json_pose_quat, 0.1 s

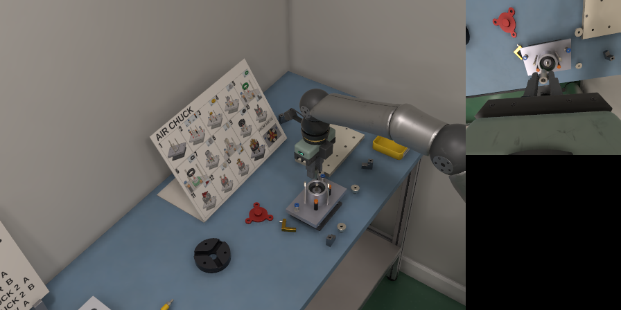R 623 159 176, 0 0 -100, 26 -96 0, 21. Base. Camera -197 790 1256, 65 -31 -70, -51 -85 -9
{"arm": {"position": [0.623, 0.159, 0.176], "rotation": [0.002, -0.991, -0.133, 0.000], "gripper": 0.021}, "base": [0.000, 0.000, 0.000]}

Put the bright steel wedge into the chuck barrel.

{"arm": {"position": [0.626, 0.149, 0.152], "rotation": [0.000, -0.991, -0.131, -0.001], "gripper": 0.010}}
